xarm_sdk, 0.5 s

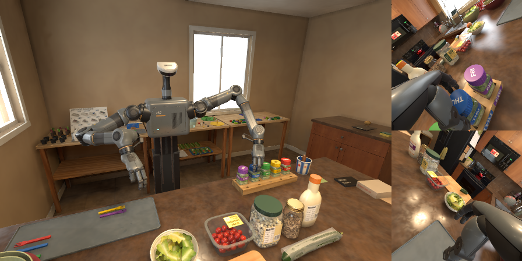R 520 -216 203, 1 1 -100, 94 35 1, 70, tips 17 3 124, 27 90 125, 6 90 125, -13 40 67. L 434 466 127, 0 -1 -100, -92 40 -1, 70, tips 17 -3 124, 27 -89 125, 6 -90 124, -13 -40 66. Base. Camera 1308 -195 701, -90 29 -32, 30 95 1
right.set_servo_cartesian([520.5, -216.5, 202.9, 179.5, -0.4, 110.6])
right.set_gripper_position(620)
right.move_thumb(17.2, 3.4, 123.7)
right.move_index(27.5, 89.5, 124.6)
right.move_middle(5.6, 90.3, 124.6)
right.move_ring(-13.1, 40.3, 66.5)
left.set_servo_cartesian([434.3, 466.5, 126.9, -179.7, -0.6, -113.7])
left.set_gripper_position(620)
left.move_thumb(16.7, -3.1, 123.8)
left.move_index(27.5, -89.4, 124.6)
left.move_middle(5.6, -89.9, 124.3)
left.move_ring(-13.1, -40.3, 66.2)
base.move(0.0, 0.0, 0.0)

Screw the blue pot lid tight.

right.set_servo_cartesian([520.3, -216.8, 202.9, 179.4, -0.4, 110.6])
right.set_gripper_position(623)
right.move_thumb(17.3, 3.5, 123.7)
right.move_index(27.6, 89.4, 124.6)
right.move_middle(5.6, 90.5, 124.6)
right.move_ring(-13.2, 40.3, 66.6)
left.set_servo_cartesian([433.8, 462.4, 127.3, -179.5, 0.1, -113.7])
left.set_gripper_position(518)
left.move_thumb(16.8, -8.6, 123.8)
left.move_index(27.2, -81.9, 124.6)
left.move_middle(5.6, -82.5, 124.3)
left.move_ring(-13.3, -40.6, 65.9)
